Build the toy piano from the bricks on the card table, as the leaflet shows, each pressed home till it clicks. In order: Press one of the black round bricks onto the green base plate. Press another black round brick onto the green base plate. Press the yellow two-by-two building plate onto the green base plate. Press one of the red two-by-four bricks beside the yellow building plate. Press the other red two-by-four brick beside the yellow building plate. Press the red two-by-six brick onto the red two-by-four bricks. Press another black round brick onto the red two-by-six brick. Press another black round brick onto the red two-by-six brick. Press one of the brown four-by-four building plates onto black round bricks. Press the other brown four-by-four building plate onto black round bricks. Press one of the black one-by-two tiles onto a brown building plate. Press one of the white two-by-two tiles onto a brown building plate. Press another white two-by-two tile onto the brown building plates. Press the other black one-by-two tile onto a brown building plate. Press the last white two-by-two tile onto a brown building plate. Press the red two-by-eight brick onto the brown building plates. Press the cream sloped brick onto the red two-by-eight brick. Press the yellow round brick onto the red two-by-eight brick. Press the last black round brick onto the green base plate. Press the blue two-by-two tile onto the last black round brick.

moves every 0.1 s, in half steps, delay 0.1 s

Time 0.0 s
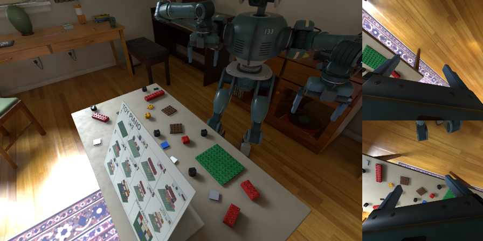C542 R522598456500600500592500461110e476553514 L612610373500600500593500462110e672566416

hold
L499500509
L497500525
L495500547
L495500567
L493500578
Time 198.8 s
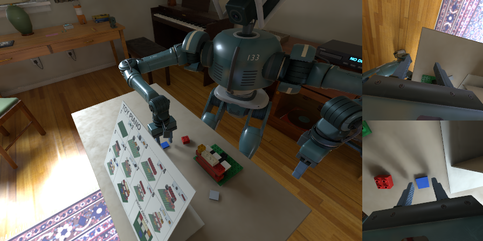C542 R477660386500600500414500450046e437599449 L587625327500600500419500441060e658579349

R498514501500502500472
R500510500
R500506500
hold
hold
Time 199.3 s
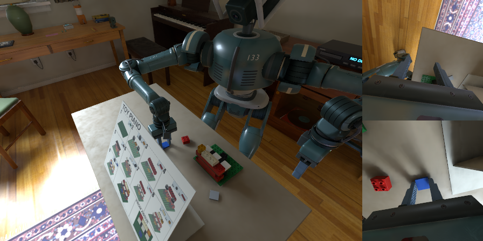C542 R477662386500600500413500450031e437600449 L587625327500600500419500441060e658579349

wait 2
R500482500500492500500
R501458502500482500500
R506424500500466500500
R514402497500452500500
R534394488501444502500
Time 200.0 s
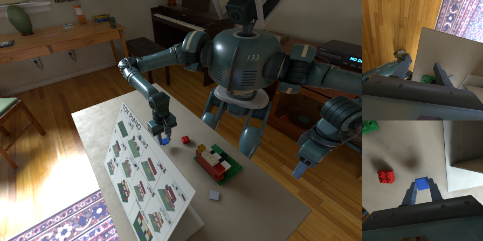C542 R478651386500600499423500436031e436594449 L587625327500600500419500441060e658579349

R557402481503440501500
R586428472502438499500e527462418
R604454464500438500500
R616478462500438500500
R622492460500436500500
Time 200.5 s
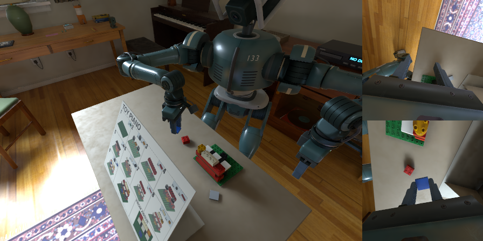C542 R497632379499600500468500405031e445586427 L587625327500600500419500441060e658579349

R622504460499438498500
R620510460499438498500
R616526462500438500500
R607544466500438500500
R584568473499440498500
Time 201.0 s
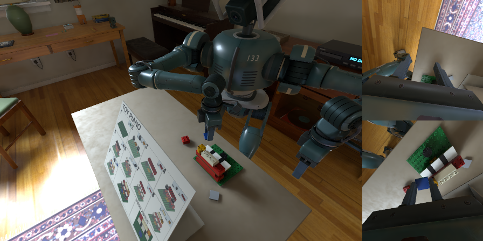C542 R528635369499600500525501403031e466588404 L587625327500600500419500441060e658579349

R556582479499448498500
R530580488499460498500
R511562496500472500500
R502534499498486501500
R500514500
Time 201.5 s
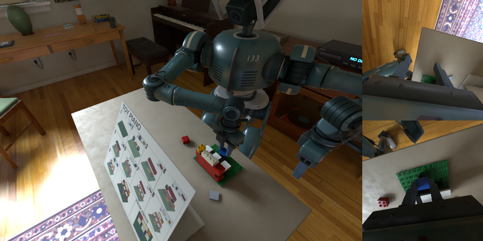C542 R539653366500600501559501419031e473596401 L587625327500600500419500441060e658579349

hold
R498500501
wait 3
R500502500
R500506500
R500510500
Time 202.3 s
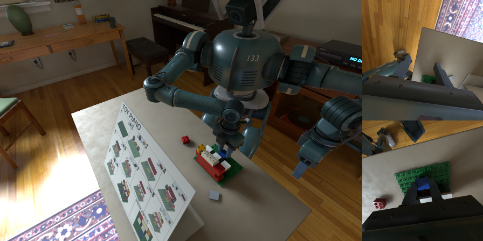C542 R539653366500600500559500419031e473596401 L587625327500600500419500441060e658579349

R500512500
R500512500
R500514500
R500518500
R500516500502500499500
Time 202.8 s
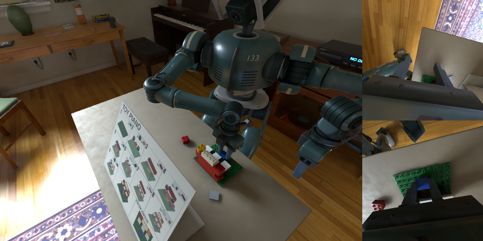C542 R539656366500600500559500419031e473597401 L587625327500600500419500441060e658579349

hold
hold
R500506500500500500500
R500502500500500500510
R500500500500500500506
hold
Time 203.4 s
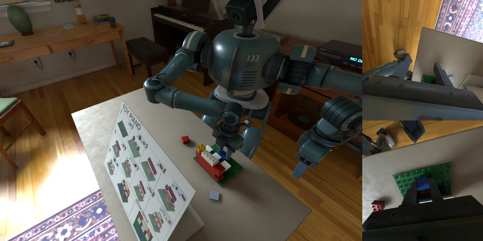C542 R539656366500600500559500419036e473598401 L587625327500600500419500441060e658579349

hold
R500496500
R498480501
R495458509
R488432524
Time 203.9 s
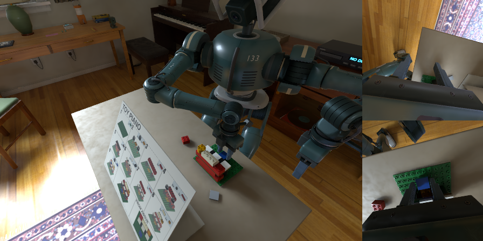C542 R539653366500600500559500419037e472595401 L587625327500600500419500441060e658579349

R480414542500500500513
R472404559
R468404569
R465406573
R466416570e461442537
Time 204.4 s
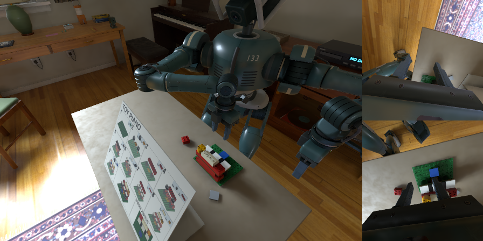C542 R533630379500600499559499419050e462584408 L587625327500600500419500441060e658579349

R473434556e467434537
R480452542e478446531
R489476522e489478515
R497492508
R500500500
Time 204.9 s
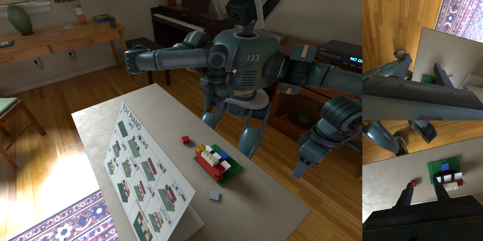C542 R527617390500600500559499419050e457574414 L587625327500600500419500441060e658579349

hold
hold
hold
hold
hold
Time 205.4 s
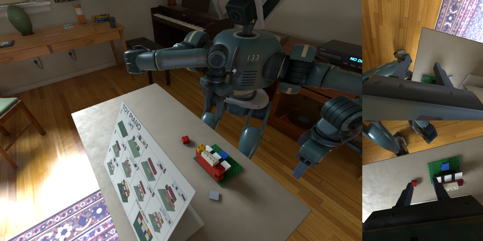C542 R527617390500600500559500419050e457574414 L587625327500600500419500441060e658579349

hold
hold
hold
hold
hold
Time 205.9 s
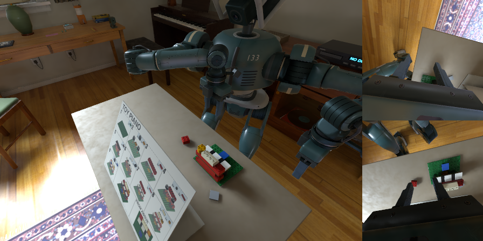C542 R527617390500600500559500419050e457574414 L587625327500600500419500441060e658579349

done
